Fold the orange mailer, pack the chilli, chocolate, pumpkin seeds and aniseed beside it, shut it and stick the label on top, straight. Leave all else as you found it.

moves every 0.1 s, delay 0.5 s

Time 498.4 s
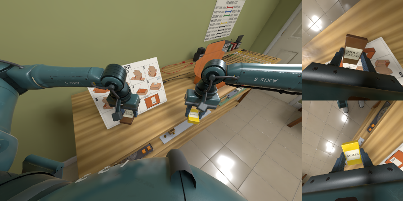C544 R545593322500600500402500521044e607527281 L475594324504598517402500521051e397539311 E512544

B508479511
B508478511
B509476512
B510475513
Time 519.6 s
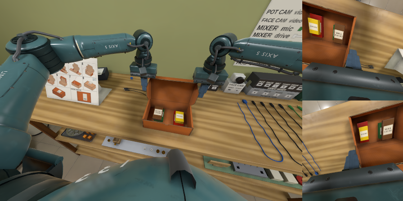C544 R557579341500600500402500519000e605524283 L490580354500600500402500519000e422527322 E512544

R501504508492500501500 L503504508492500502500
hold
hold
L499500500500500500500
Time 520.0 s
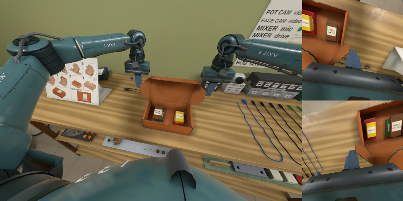C544 R566581346498599489402500519000e602527286 L483582362498599489402500519000e425529323 E512544

hold
hold
R495499500499501501500 L506499498499500500500
R489499500497501501500 L511499497498500500500
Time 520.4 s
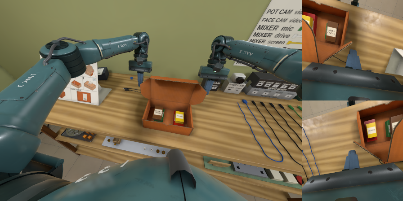C544 R567583351495597474402500519000e592530293 L485584366495597475402500520000e436532325 E512544

R486500498 L513500494498500501500
R486500495 L511500490
R486500494 L511500489
R486499495 L511499490
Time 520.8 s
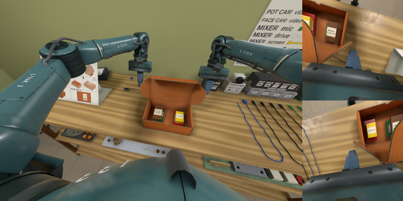C544 R567583351495597475402500519000e592530293 L484584366495596474402500520000e436532325 E512544

R486499498 L513500493
R486500501 L512500495
R490500501 L509500497
R495500500501500500500 L505500498501500499500
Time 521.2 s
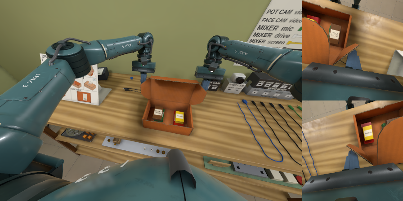C544 R562583349495596472402500520000e590530294 L489584363494596472402499520000e440532325 E512544

R495502496506500499500e510493495 L503502494506501498500
R495504492511499498500e522490486 L502504490511501498500
R494507487516499497500e529490481 L500507486516501497500
R493509484520499496500 L500510484520501496500
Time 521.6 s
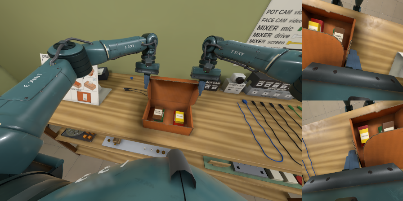C544 R556583348495596472402500520000e588530295 L494584360494596472402499519000e441532326 E512544

R493512482523499495500 L499513482523501496500
R493515482524499495500 L499516482525501495500e470496491
R493518483526499495500 L500519483526501495500e476498492
R493521484527499495500 L500521484527501495500
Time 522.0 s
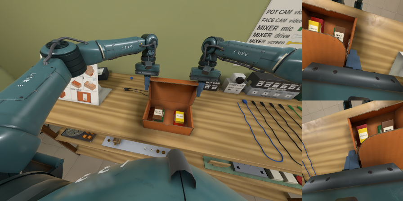C544 R555584346497599483402500520000e597527289 L494585358496598483402500519000e431530325 E512544

R493523485526499495500 L500523486527501495500
R493523488525498495500 L501523488526501495500
R493520492523498495500 L502521491523502495500
R494517494519499496500 L503517493519502496500
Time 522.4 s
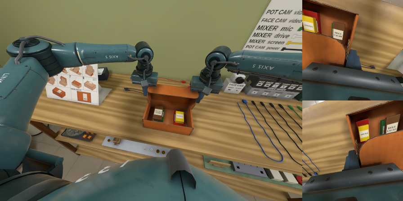C544 R554588340504599513402501521000e607524282 L492589352502599514402500519000e420529322 E512544

R495510497511499498500 L503510496511501498500
R497503499 L502503498
R503497499498499500500 L496498501498501501500
R512494497493500501500 L490493503495500501500
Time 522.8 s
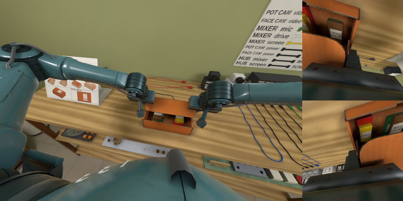C544 R553597334511585551402500521000e613527277 L491598345509585551402499519000e413532319 E512544

R523486494487500502500 L489481502
R530479491481500503500 L492468501497497501500
R532477486478500504500 L495462500491484500500
R532480482478501504500 L496462500484469498540e520475505
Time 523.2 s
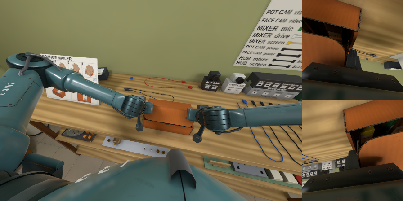C544 R553602332513575565402500520000e613532277 L491603343513575565402500520000e412537319 E512544

R532483480477501504500 L501463499481461497540e530476508
R532485478477500504500 L508463498479459498540e535479509
R532486477477500505500 L517467496478459498540e540484509
R530488478479500504500 L524473495479459497540
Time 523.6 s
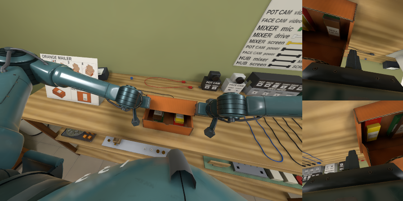C544 R563595329510588547402500520000e621525265 L487593344510579560401501515000e409530317 E512544

R519492486487500502500 L531486494479459497540e545496508
L535497493479460497537e545495505
R501501499498501500500 L537504493479460498500
R501501500 L536507493481461497500
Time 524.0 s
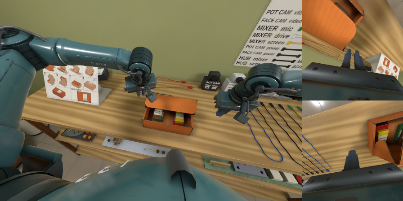C544 R574588321504598520402500520000e624522257 L487578344488592537406502466016e419522320 E512544

L529516494486471498500
L519522496492483499500
L510516498496492499500
L503506500
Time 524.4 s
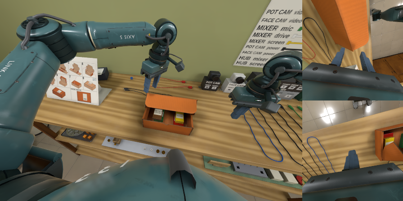C544 R582584315500600501402500519000e626522253 L500571341482598495442485420052e438519323 E512544

hold
hold
hold
L500509500502501500500
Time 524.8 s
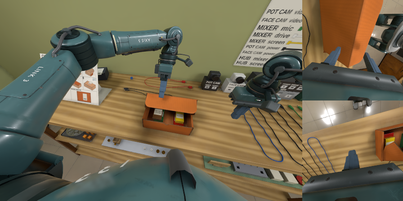C544 R583584315500600500402500520000e626522253 L513577339492594468480467408071e449526324 E512544

L500518498504501499500
L499521495510500498500
L498518493517500496497
L498518491523500495500
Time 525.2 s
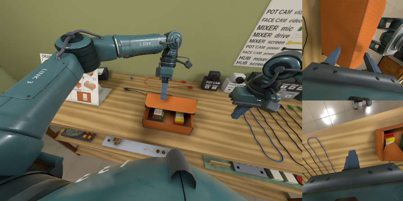C544 R583584315500600500402500520000e626522254 L514578339493594466482466408071e449527325 E512544

L498519492526500495494
L499519495527500494500
L499518497527500494490
L500517498526500495492e500491498
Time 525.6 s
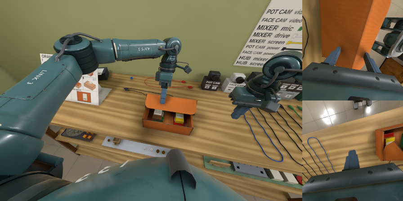C544 R583584315500600500402500520000e626522253 L513585337495597477481476405071e444527325 E512544

L500516497523500496492
L500517496519500497500
L499519494514501497497
L498517490503501499500
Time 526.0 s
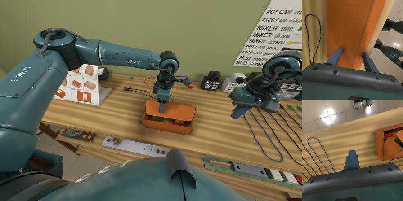C544 R583584315500600500402500520000e626522254 L513592334502599510480511403063e438524324 E512544

L498513488493500501520
L498512488488500503500
L498514490487500503517
L498515493489500502500
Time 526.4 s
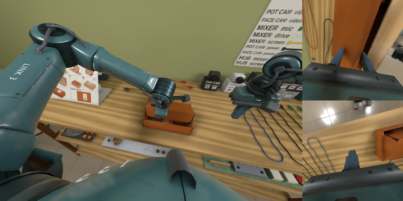C544 R583584315500600500402500520000e626522254 L512600332509588546483547414050e440523324 E512544

L499514497493500502500
L499513499
L499510500
L499506500
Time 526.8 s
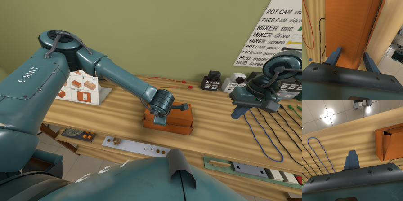C544 R583584315500600500402500520000e626522254 L512605328508592538481539410075e440527325 E512544

hold
hold
hold
R513503496500513500530 L499485500499500501460
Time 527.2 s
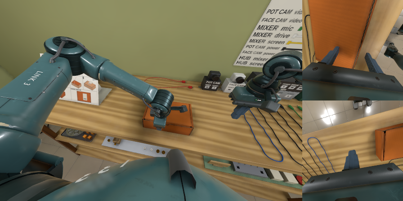C544 R583584315500600500402500520000e626522254 L511610326507595531481532407080e440530325 E512544

R527505493500526500500 L498470501499502501460
R533505491500531499500e509505477 L494463502498513503460e483475494
R533505491500532499500e508504478 L487467502496526505460e473478492
R532506492500532500500 L476476504495533506461e463487491
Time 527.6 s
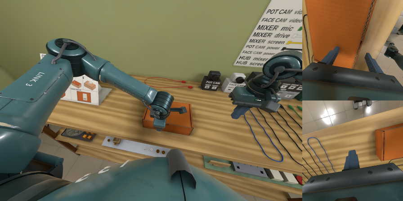C544 R583584315500600500402500520000e626522254 L511611326507595531481532407080e440530325 E512544

R532506491500531500500 L468485505495535507500e459493489
R533506491500531499500 L465490505495535507500
R533506491500532499500 L464491505495535507500
R533506492500532500500 L464491506495535507500
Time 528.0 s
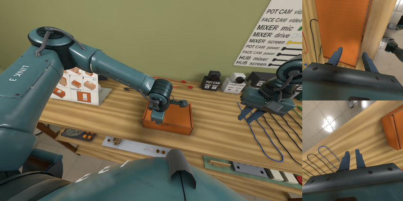C544 R595586312500600500419500559027e629525245 L508598327508596527461528412051e433522323 E512544

R532506492500531500500 L464491506495535507500
R532506491500531499500 L464491505495535507500
R533506491499531499500 L464491505495536507500
R533506491499531500500 L464491505496536507500e482501488
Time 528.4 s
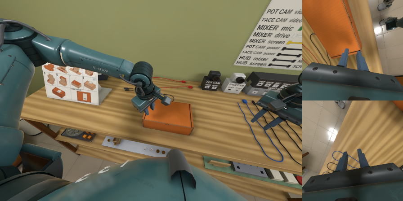C544 R608588308500600500450500587030e632528238 L496593328510598517425519437021e419520319 E512544

R530505492500529500500 L467492506496533507500e486499490
R519503495500518499500 L480495503497520505500
R507501499500506499500 L493499501499507502500
hold
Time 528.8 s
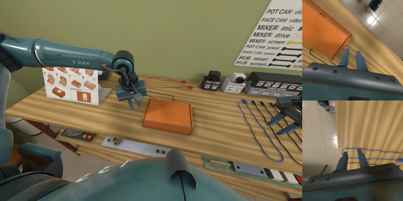C544 R622591305500600500496500600030e633532231 L480589331507600506402508483021e405522313 E512544

L500500500500500500500
hold
L500500500
hold
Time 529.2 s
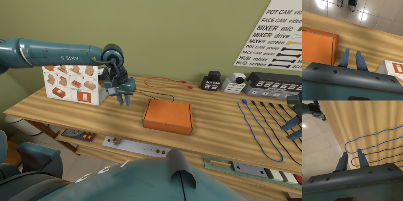C544 R632593302500600500529500596030e634534227 L469586332500600500402500521021e398522309 E512544

B500501501
B501505505
B503511510
B504516515
B505521520
B506526524
B507530528
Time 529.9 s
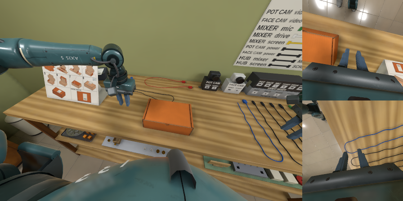C544 R632593302500600500529500596030e633534227 L469586333500600500402500521021e398522308 E512544

R499500500 B507532531
B508534533
B508536534
B508537534
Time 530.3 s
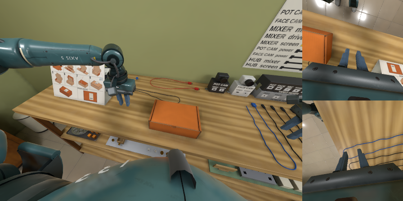C544 R632593302500600500529500596030e632534229 L469586333500600500402500521021e396522308 E512544

B508536534
B508535533
B508533532
B507530529
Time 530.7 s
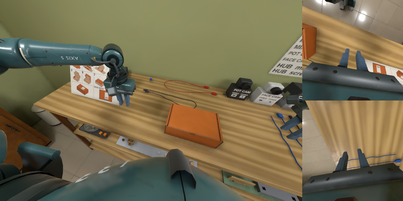C544 R632593302500600500529500596030e633534227 L469586333500600500402500521021e398522308 E512544

B506526525
B505522521
B504518517
B503513512
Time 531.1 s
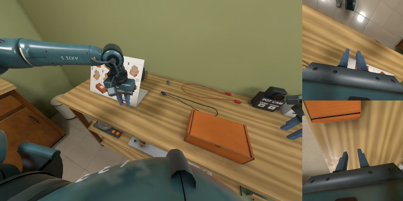C544 R632593302500600500529500596030e634534227 L469586333500600500402500521021e398522308 E512544

B502507506
B502503503
B503504506
B507510512
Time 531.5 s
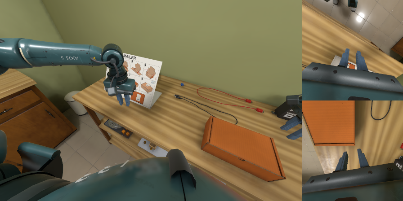C544 R632593302500600500529500596030e633534228 L469586333500600500402500521021e397522308 E512544

B511517519
B515524525
B518528530
B520532534
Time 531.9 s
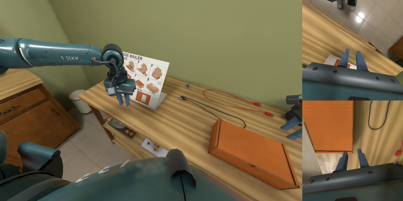C544 R632593302500600500529500596030e634534227 L469586333500600500402500521021e398522308 E512544

B521534538
B522536540
B522536540
B522536539
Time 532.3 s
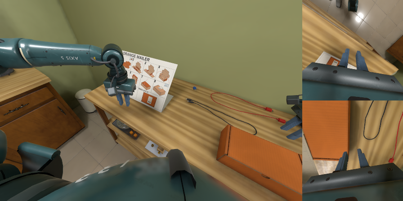C544 R632593302500600500529500596030e633534227 L469586333500600500402500521021e398522309 E512544

B521534537
B520531534
B517527530
B514522525
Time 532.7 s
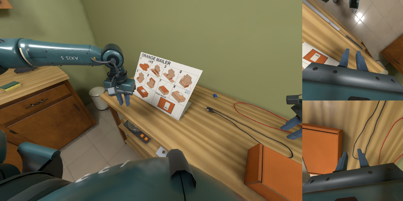C544 R632593302500600500529500596030e634534227 L469586333500600500402500521021e398522308 E512544

B511517519
B507511513
B503505506
hold
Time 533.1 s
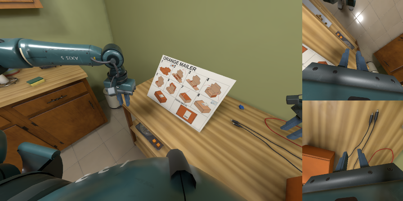C544 R632593302500600500529500596030e634534227 L469586333500600500402500521021e398522308 E512544

hold
hold
hold
E499500
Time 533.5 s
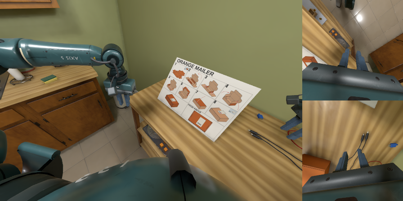C544 R633593302500600499529500596030e634534227 L469586333500600500402500521021e399522308 E512544

E486500
E458500
E426500
E400500
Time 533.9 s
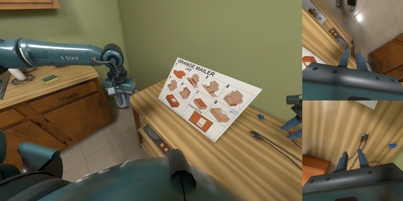C544 R632593302500600500529500596030e633534227 L469586333500600500402500521021e398522308 E512544

E393499
E405499
E436500
hold
